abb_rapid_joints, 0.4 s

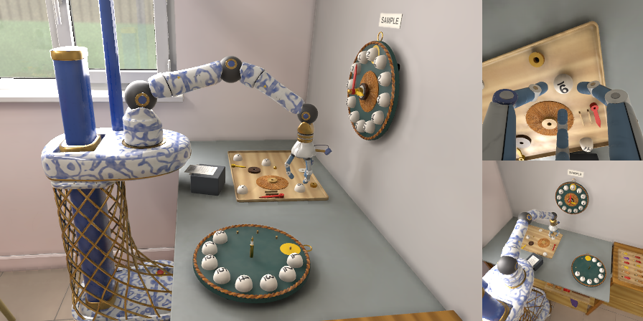R joints -13 69 -38 63 42 60 112, 655 -60 62, 0 0 -100, -75 -66 1, 53, tips 0 -35 146, 30 17 146, -30 17 146. Torso joints 581. Base. Camera 259 -1326 660, 11 92 -38, 99 -11 3
MoveAbsJ [-12.9,69.5,-38.0,63.2,41.5,60.1,112.3], vmax, fine, tool0;
g_MoveTo 53.1;
Set_thumb [0.0,-34.9,146.2];
Set_index [29.8,17.1,146.2];
Set_middle [-29.8,17.0,146.3];
Set_torso [580.9];
Set_base [0.0,0.0,0.0];

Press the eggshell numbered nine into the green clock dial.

MoveAbsJ [-12.0,72.2,-36.9,62.4,42.3,57.8,111.9], vmax, fine, tool0;
g_MoveTo 53.4;
Set_thumb [0.0,-35.0,146.1];
Set_index [30.0,17.4,146.1];
Set_middle [-30.0,16.9,146.1];
Set_base [0.0,0.1,0.0];
